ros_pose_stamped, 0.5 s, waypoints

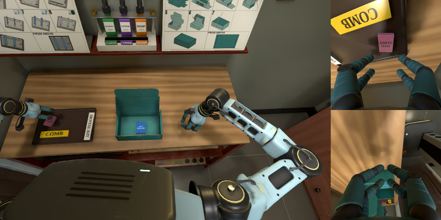R 401 -226 906, 1 34 -94, -99 11 3, 6, tips 18 -11 131, 19 11 131, -19 11 131, -19 -11 131. L 518 443 858, 36 -10 -93, 28 96 0, 51, tips 18 33 131, 19 -33 131, -19 -34 131, -19 33 131. Base. Camera 89 -58 1637, 47 -9 -88, -8 -100 6
right_pose: {position: {x: 0.4014, y: -0.2259, z: 0.9065}, orientation: {x: -0.655, y: 0.735, z: 0.127, w: 0.119}}
right_gripper: {position: 0.0056}
right_thumb: {thumb_x: 0.0184, thumb_y: -0.0111, thumb_z: 0.1313}
right_index: {index_x: 0.0186, index_y: 0.0107, index_z: 0.1312}
right_middle: {middle_x: -0.0186, middle_y: 0.0106, middle_z: 0.1312}
right_ring: {ring_x: -0.0186, ring_y: -0.0110, ring_z: 0.1310}
left_pose: {position: {x: 0.5176, y: 0.4431, z: 0.8582}, orientation: {x: 0.141, y: 0.972, z: -0.027, w: 0.188}}
left_gripper: {position: 0.0508}
left_thumb: {thumb_x: 0.0184, thumb_y: 0.0335, thumb_z: 0.1310}
left_index: {index_x: 0.0186, index_y: -0.0335, index_z: 0.1311}
left_middle: {middle_x: -0.0186, middle_y: -0.0336, middle_z: 0.1308}
left_ring: {ring_x: -0.0186, ring_y: 0.0334, ring_z: 0.1308}
base: {forward: 0.0000, left: 0.0000, turn_left: 0.000}

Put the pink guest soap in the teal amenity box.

right_pose: {position: {x: 0.4013, y: -0.2259, z: 0.9065}, orientation: {x: -0.655, y: 0.735, z: 0.127, w: 0.119}}
right_thumb: {thumb_x: 0.0184, thumb_y: -0.0110, thumb_z: 0.1316}
right_index: {index_x: 0.0186, index_y: 0.0107, index_z: 0.1315}
right_middle: {middle_x: -0.0186, middle_y: 0.0109, middle_z: 0.1313}
right_ring: {ring_x: -0.0186, ring_y: -0.0114, ring_z: 0.1311}
left_pose: {position: {x: 0.5170, y: 0.4435, z: 0.8027}, orientation: {x: 0.141, y: 0.972, z: -0.026, w: 0.188}}
left_gripper: {position: 0.0513}
left_thumb: {thumb_x: 0.0184, thumb_y: 0.0337, thumb_z: 0.1311}
left_index: {index_x: 0.0186, index_y: -0.0340, index_z: 0.1311}
left_middle: {middle_x: -0.0186, middle_y: -0.0341, middle_z: 0.1308}
left_ring: {ring_x: -0.0186, ring_y: 0.0339, ring_z: 0.1308}
